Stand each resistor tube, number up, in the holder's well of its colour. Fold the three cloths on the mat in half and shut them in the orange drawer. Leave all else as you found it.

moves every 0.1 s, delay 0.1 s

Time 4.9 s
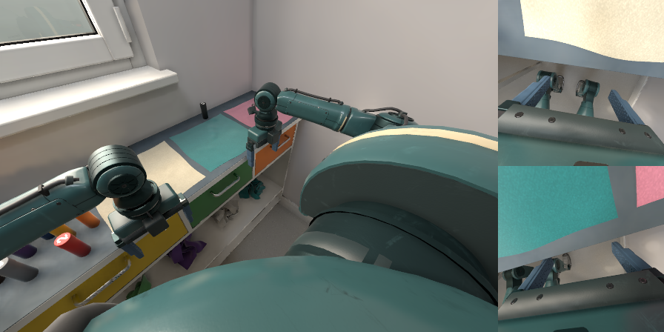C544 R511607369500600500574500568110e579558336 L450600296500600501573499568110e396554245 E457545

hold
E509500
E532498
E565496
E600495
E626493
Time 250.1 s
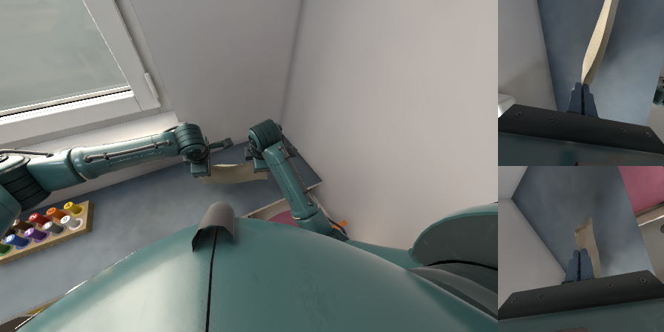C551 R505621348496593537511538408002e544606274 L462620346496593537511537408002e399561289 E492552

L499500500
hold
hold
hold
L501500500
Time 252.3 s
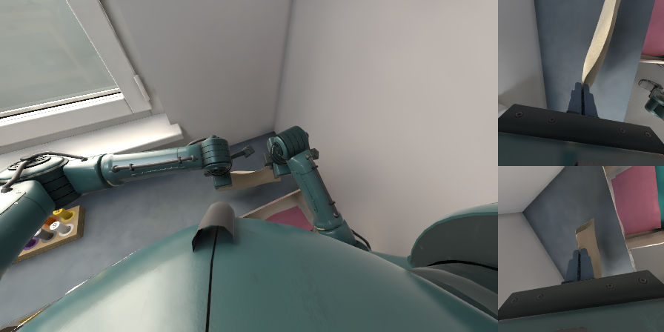C551 R519620345493591541522542412002e557609268 L478619336492591542522542412002e410566293 E492552

R522499494502495499500 L524499485502495499500
R523499495502495499500 L524499485502495500500
R522499494502495499500 L524499486502495500500
R522500494502495499500 L525499486502494499500
R521500494502495500500 L524499486502494499500
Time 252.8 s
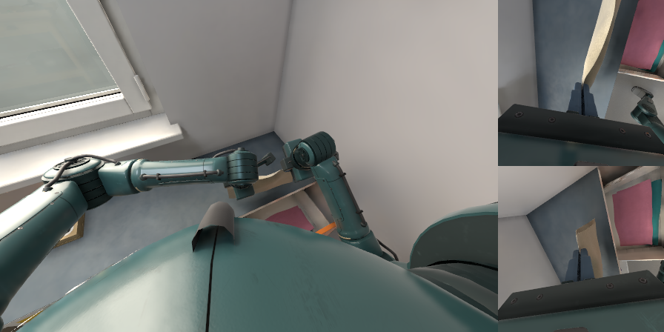C551 R531619342490589544531545416002e569609263 L491619329490589544531545416002e422570296 E492552

R521501494502494499500 L524500485502495499500
R522503492502495499500 L524502485502496499500e526505501
R522505491502497499500 L524505485502497500500e526505500
R522507489503499500500 L523508486503499500500e525505499
R522510488503500500500 L522510486503500500500e523507497
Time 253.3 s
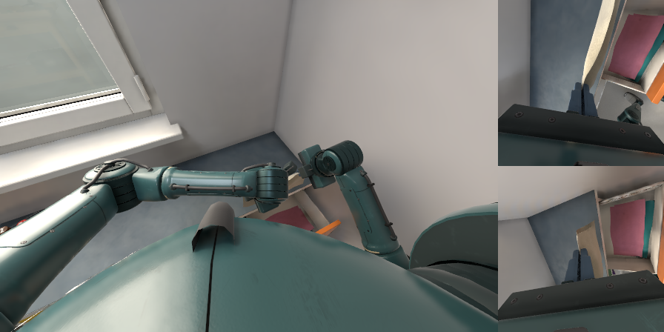C551 R542620338487588546539547421002e579608254 L503620321487588546539547421002e436574296 E492552

R521514488503500500500 L520514487503500500500
R519518489503500500500 L518518489503501500500
R514522492503501501500 L514522492504501500500
R509525494503501501500e506494474 L510524494504501501500
R505528497503500501500e503496479 L505527496503500501500
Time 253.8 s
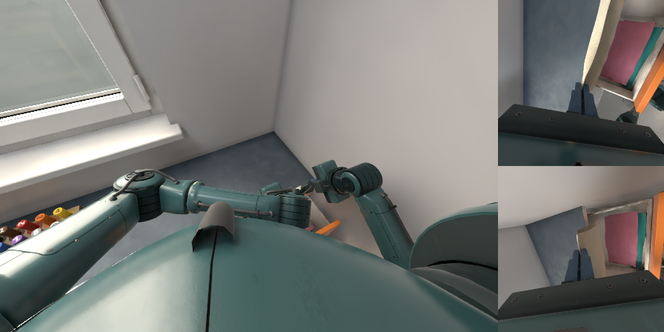C551 R552628332487585551538552424002e585606238 L513628315487585551538552424002e446578294 E492552

R502529499503500501500e499498483 L502528499502500501500
R501529500503500501500 L500529500502500501500
R500528500503500501500 L500527501503500501500
R499528502503500502500 L499528501503500501500
R498528503504500502500 L498528503504500502500
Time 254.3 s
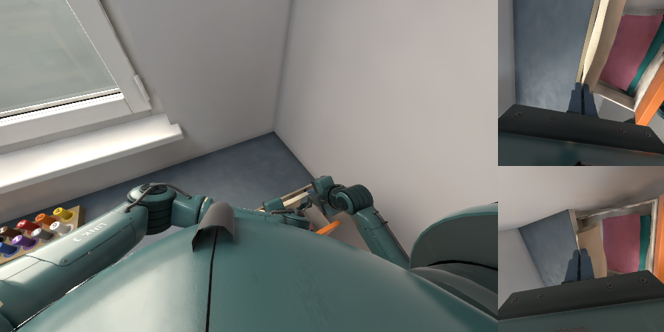C551 R554643331485582556537557426002e585605230 L515643314485582556537557427002e450583289 E492552

R497527506505500502500 L497527505505500502500
R496527507505500503500 L497526507505501502500
R496526509506500503500 L496526508505501502500
R495525510506500503500 L495526510505500503500
R494524512505500502500 L494524512505500502500e509504494
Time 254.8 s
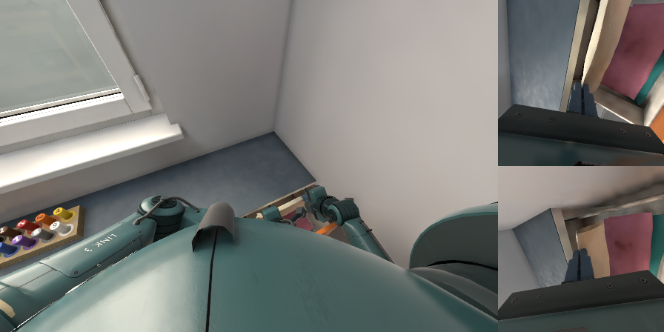C551 R552658334481576562534564432002e581606228 L513657317482576562534564431002e453588285 E492552

R494522513503500502500 L494521513504500501500
R495515511502500501500 L495515511503500501500
R497509507 L497510506
R498504503501500500500 L499504502
hold
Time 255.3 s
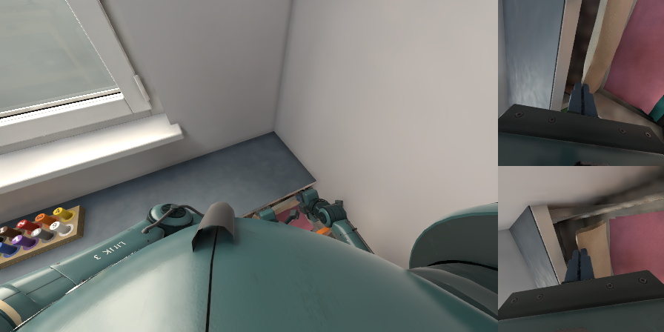C551 R549667340479572566533569435002e578608233 L511667323479571567532570436002e457590281 E492552

hold
hold
hold
hold
hold
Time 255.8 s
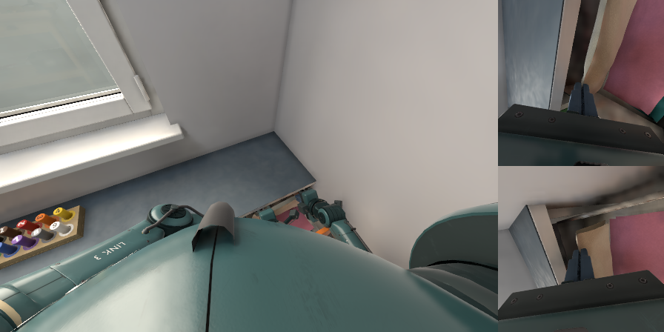C551 R549668340479572567533569436002e577608233 L511667323479572567532569436002e457590281 E492552

hold
hold
R500502500 L500502500
R501504499499500500500 L500504499499500500500
R501507497497500499500 L502508497497500499500
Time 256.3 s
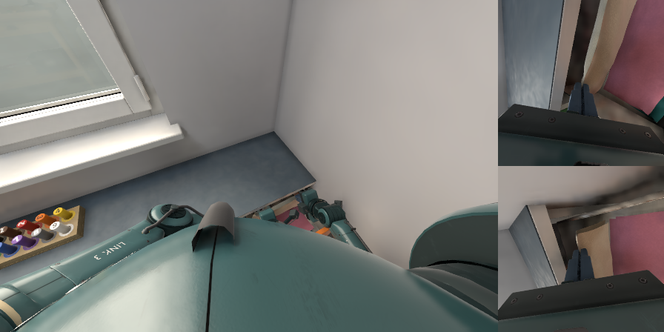C551 R549668340480572567533569436002e577608233 L510667323479572567532569436002e457590281 E492552

R502510496496500498500 L503511496496500498500
R503512494493500497500 L503512493493500496500
R505513491491500495500 L504512491491500495500
R505512490489500494500 L505511490489500495500
R505511489489501495500 L505511489489500495500
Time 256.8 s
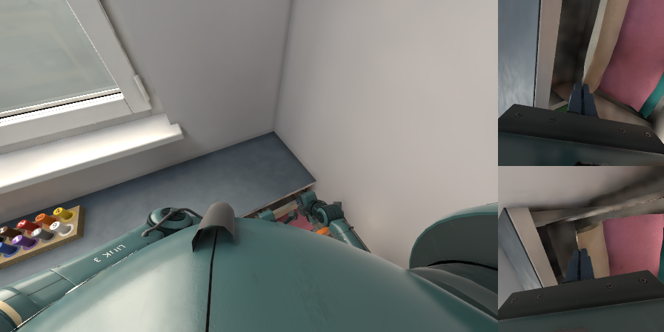C551 R551673337483579559536561429002e576609235 L512672320483579559535561429002e457592280 E492552

R506510489488501495500e501501507 L505511489488500494500
R506510488488500494500 L506511488488500494500
R507509488488500494500 L507509488488500494500
R506510487488500494500 L506509487488500494500
R506509488487500494500 L505509488488500494500
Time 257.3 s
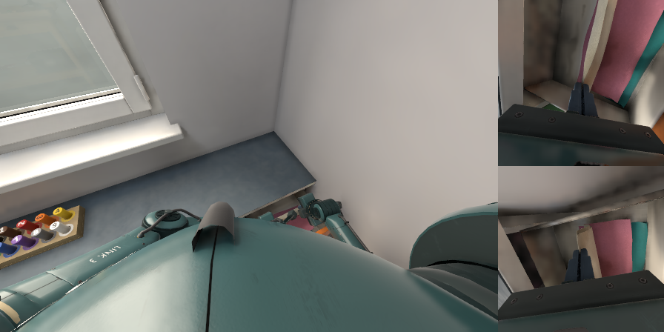C551 R554679331492591542541541418002e576609238 L515678314492591541541541418002e455593279 E492552

R506509488487500494500 L506509488487500493500e497500501
R506509488487500493500 L507510488487500493500
R506510488487500493500 L506509488487500493500
R505509488487500494500 L506509487487500493500
R505508488487500494500 L505508489487500494500
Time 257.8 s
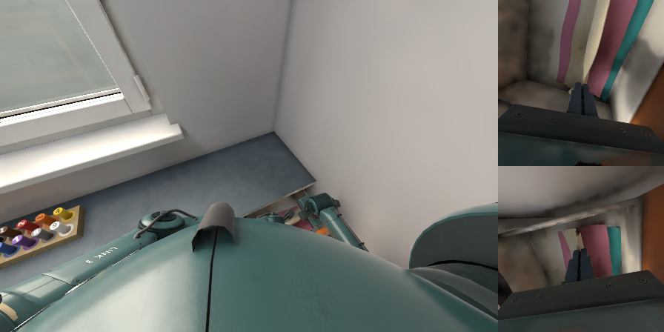C551 R557684325503598520544516412002e574610245 L518683308503598520544516412002e453594279 E492552

R504506492490500495500 L504506492490500496500
R502504495494500497500 L503504495494500497500
R501502497 L502502497
R500500499499500500500
hold
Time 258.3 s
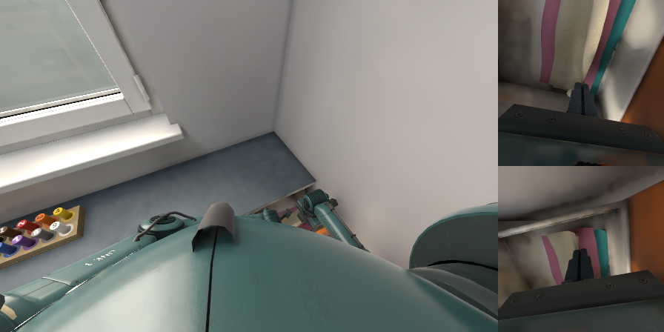C551 R559687321510599505545500411002e573610249 L520686304510599505545500411002e453595277 E492552

hold
hold
R501501499499500499500 L500500499499500500500
R501501497497500499500 L501501498497500499500
R502502495495500498500 L502502495494500497500
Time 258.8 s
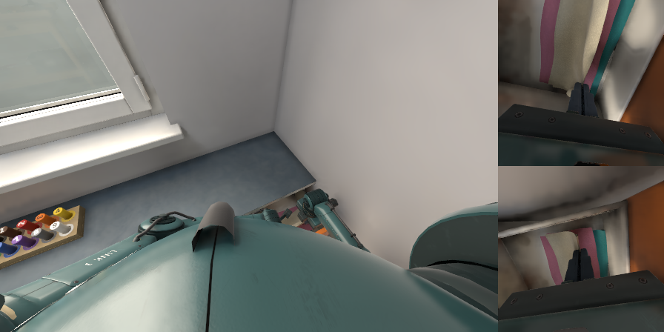C551 R559687321511599504545498411002e572610250 L520686304510599504545499411002e453595278 E492552

R503502494493500496500 L503502493493500496500
R502502495494500496500 L503502494494500497500
R501501497496500498500 L502501497496500498500
R501501498498500499500 L501500499498500499500
R501500499499500500540 L500500499499500499540
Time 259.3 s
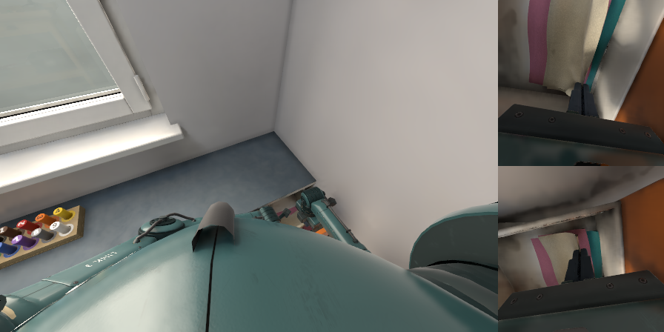C551 R560687319515599495544488411002e571610253 L521687301515599495545488411002e454595277 E492552

R500500500500500500540 L500500500500500500540
R500500500500500500539 L500500500500500500539
R500500500
hold
hold
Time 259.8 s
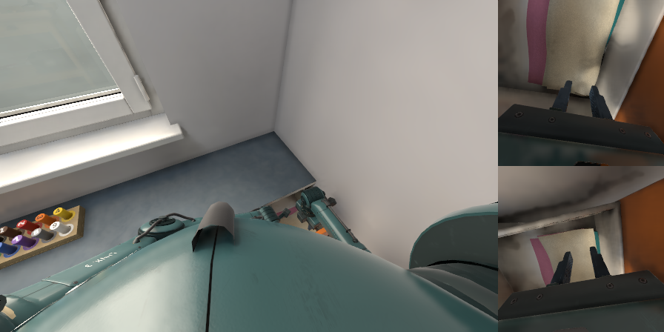C551 R560688318515599494544488411038e571610253 L521687301516599494544488411039e454595277 E492552

hold
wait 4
R500496501501500500500 L500496501501500501500
R499490502502500501500 L499490502502500501500
R498481504505500502500 L497481505505500502500
R497473506507500504500 L496474506507500504500
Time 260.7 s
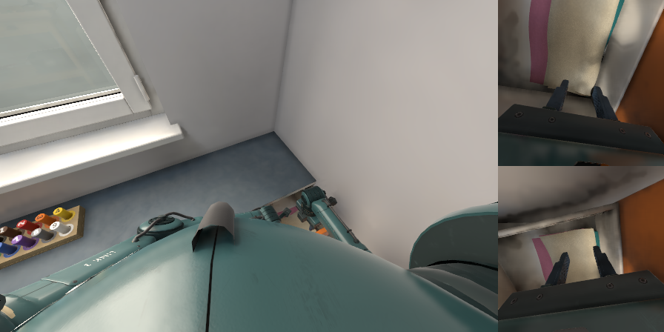C551 R560686319515599496544489411046e572610252 L521685302515599496545490411046e453595277 E492552

R496469508508500504500 L496469508508500505500e487489515
R495468510509500505500e510498490 L495468510509500505500e489487516
R494468511510500505500 L494468512510500505500
R495467512511500505500 L493468512510500505500
R494468511510500505500 L494468511510500505500
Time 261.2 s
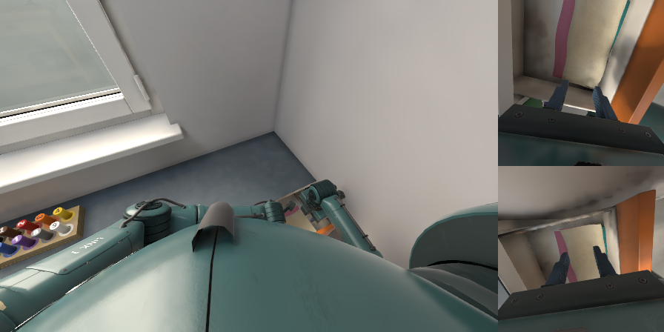C551 R558670323507599511545507411046e576610246 L519669306507599511545507411046e446590284 E492552

R495467511509500504500 L495467511509500505500
R495468510508500504500 L495468510508500505500
R496470508507500504500 L496470509507500504500
R497477506505500503500 L497478506505500503500
R498486504503500501500 L498486504503500502500
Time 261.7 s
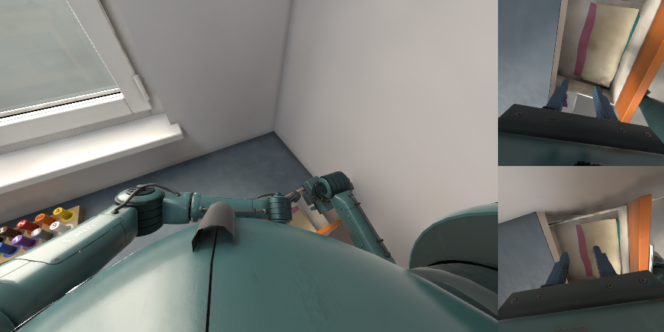C551 R555653329499596527543525413046e578609243 L516652312499596527543524413046e444584290 E492552

R499494502 L499494502
hold
L500500499
hold
R500500499500500500497 L499500500500500500503
R501500496501500500500 L496498500
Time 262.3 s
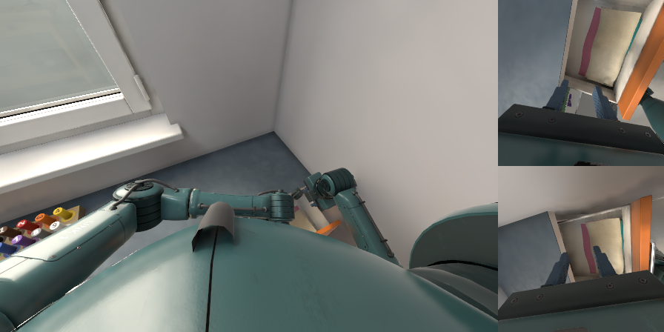C551 R554649330498596529543527414046e578609243 L516648312498596529543528414046e444582291 E492552

R503499490501500500490 L491495501501500500508
R505499480502501498500e509495478 L483489501e482492505
R507498471503501497487 L476485501501500500507
R508499466503501497500 L471483502502500501500
R508499465503501498489 L469483502502500501508
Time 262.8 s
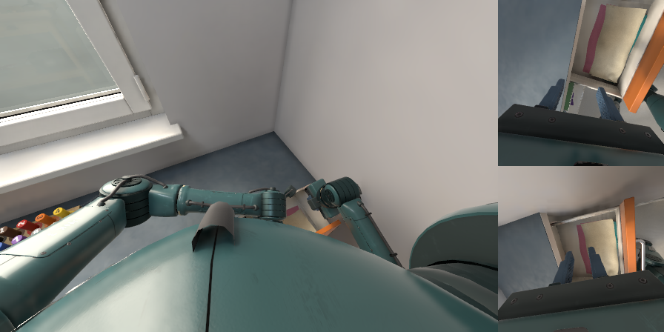C551 R556649322500595532543529414024e581607234 L509644313498595531543529414063e436580292 E492552

R509502466503501499500 L469482503502501501500
R509505468503500499496 L468482504501502501508
R509507470503500500500 L468483505501502501500
R509509472503500501492 L467484506502502501507
R508511474503500501500e506479469 L467485507502502501500
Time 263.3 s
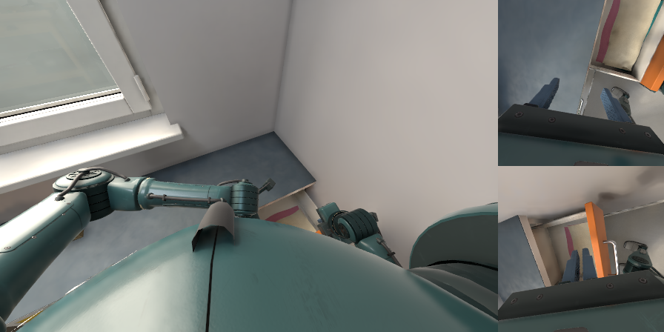C551 R561650305502593537542533416008e584599213 L492635314497594534541532414079e420574293 E492552

R507514477503500501500e505480474 L466485507501503501511e468482496
R506521483503500502500 L467487507501503501500e469482494
R504528488503500502500 L468489506501502501512e470484491
R502533495503500502500 L470492505500502501500
R499533499503500501500 L474494505500502501504
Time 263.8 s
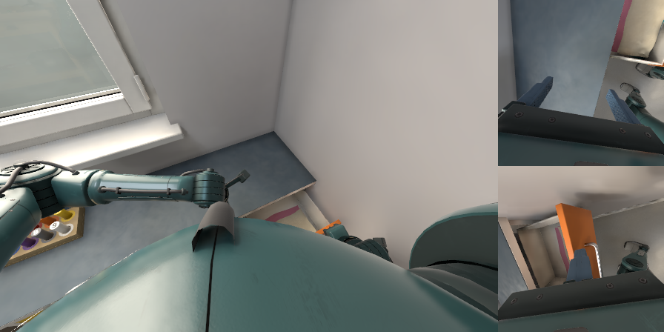C551 R564659294500590543541539418000e585591201 L475627318497593537536535414105e403566289 E492552

R499525502 L481497504
R500515501501500501500 L489498503
R500507501 L495499501
hold
hold
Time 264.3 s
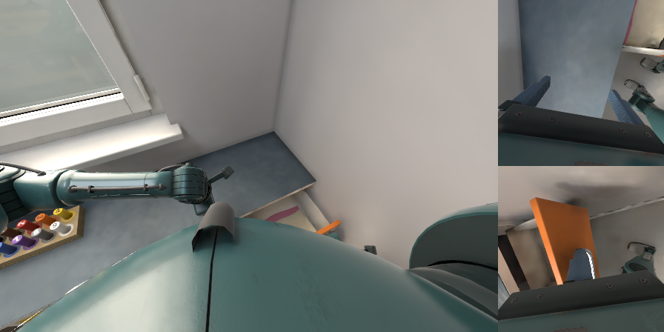C551 R564670294498589545541542419000e583593202 L466625319497593537534536413109e395562285 E492552

hold
R498500500501500500500
R496500501
R492501503501500502500
R489501506502500503500
R488501509504499503500
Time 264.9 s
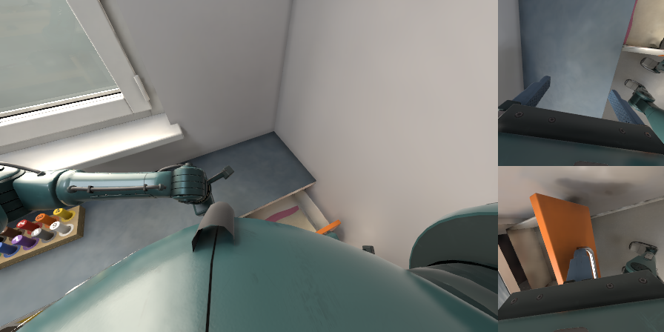C551 R562671295497589546540544419000e582593202 L466625319497593537534536413109e395562286 E492552

R489501511504499503500
R490501513505500503500
R491501514505500503500
R491500514505500503500
R491500514504499502500
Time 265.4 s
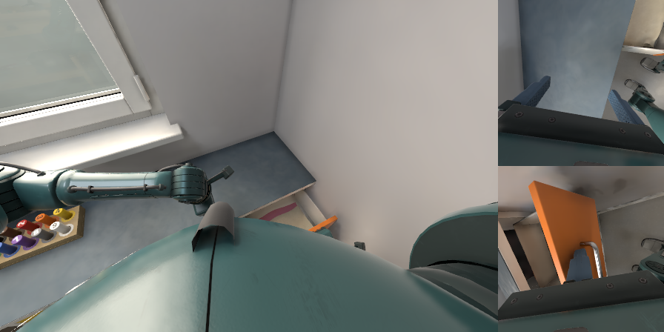C551 R557671300492584553538552423000e579596204 L466625319497593537534536413109e395562286 E492552

R491500514504499502500
R491501514505500503500
R491501513505500503500e500504507
R492501513505500503500e501505508
R493501514505500503500e499505508
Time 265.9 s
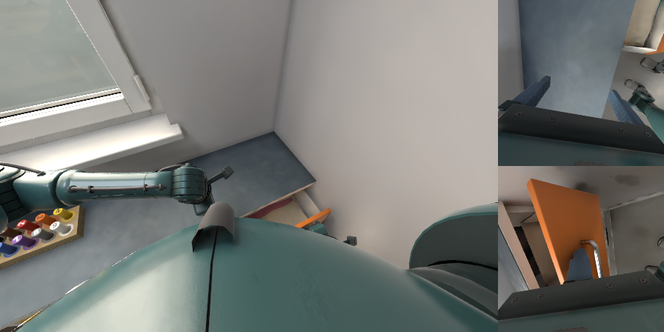C551 R552671308488579560536560428000e577599208 L466625319497593537534536413109e395562286 E492552

R492501514505500503500e496505507
R492501514505500503500e496505508
R492501514505500502500e496505508
R493500514505500502500e495506508
R493500514505500503500e495506508
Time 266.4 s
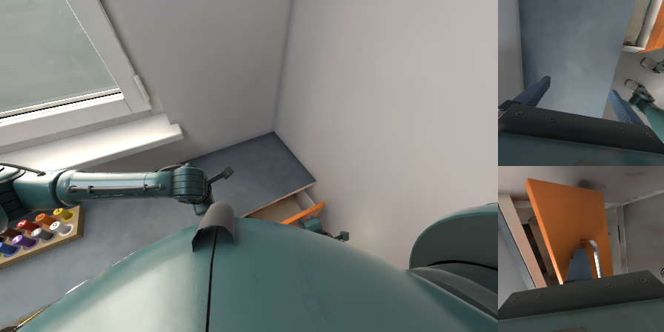C551 R548672315484573567533568434000e576602212 L466625319497593537534536413109e395562286 E492552

R493501514505500503500
R493501515505500502500
R493501514505500502500
R493501514505500503500
R493501514505500503500
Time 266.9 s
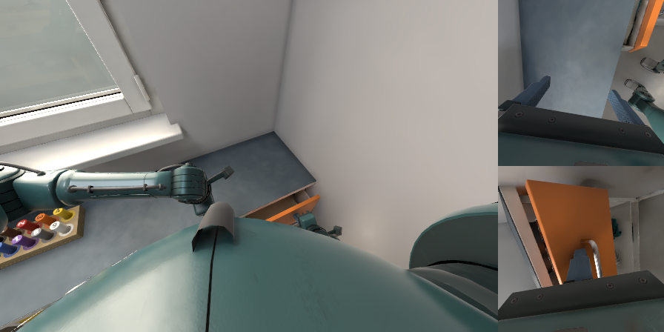C551 R545672322481566573530575441000e573605216 L466625319497593537534536413109e395562286 E492552

R493501514505500502500
R494501514504500502500
R493500514504499502500
R493500514503500501500
R493500514502500501500
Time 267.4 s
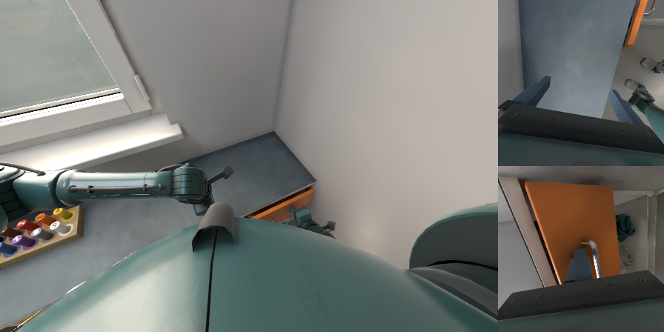C551 R541672329478558578526581447000e571607222 L466625319497593537534536413109e395562286 E492552

R494501513502500501500
R494501513502500501500
R493501513502500501500
R493501513
R495501509501500501500
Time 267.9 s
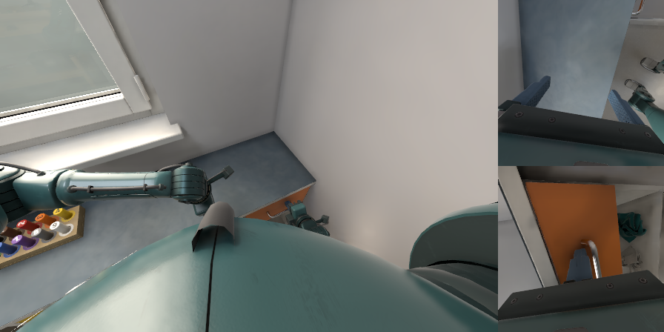C551 R538673336477555581525583450000e568609228 L466625319497593537534536413109e395562286 E492552

R497500506
hold
hold
hold
hold
R499500502
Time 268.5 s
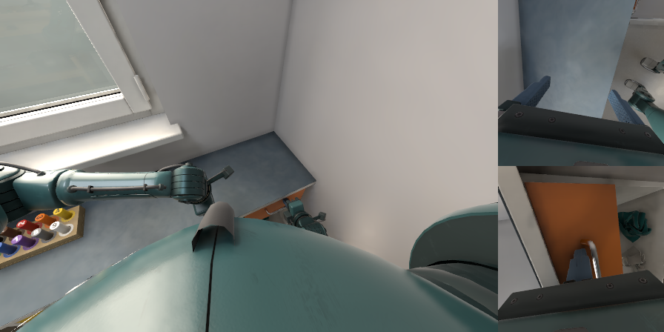C551 R536673339477554581524584451000e567610230 L466625319497593537534536413109e395562286 E492552

R499500503
R498500504
R498500503
R498500503
R499500503
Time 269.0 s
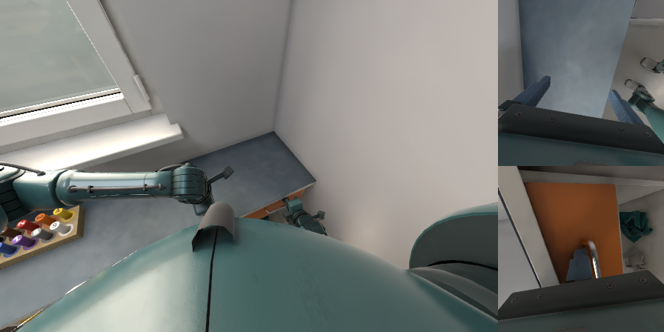C551 R535673341477554581524584451000e566610231 L466625319497593537534536413109e395562286 E492552

R498500504
R498500504
R498500504
R498500503
R498500503
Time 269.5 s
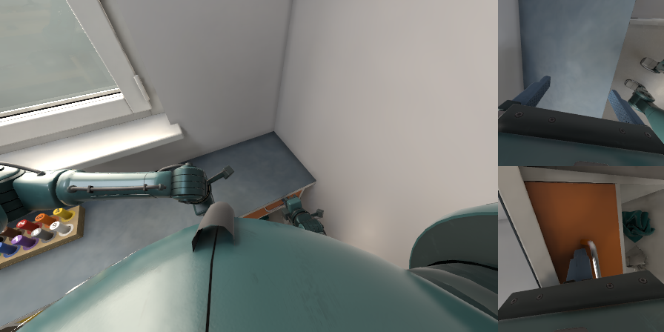C551 R535673342477554581524584451000e566611233 L466625319497593537534536413109e395562286 E492552

R498500503
R498500503
R498500504
R500500500
hold
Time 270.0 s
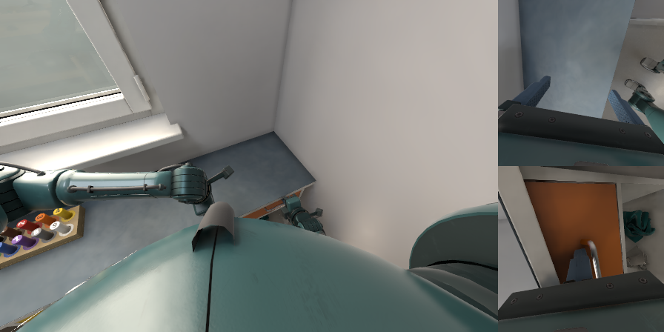C551 R534673343477554581524584451000e565611234 L466625320497593537534536413109e395562286 E492552

hold
hold
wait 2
R501499497
R503496492499500499510
R508493484497500498507
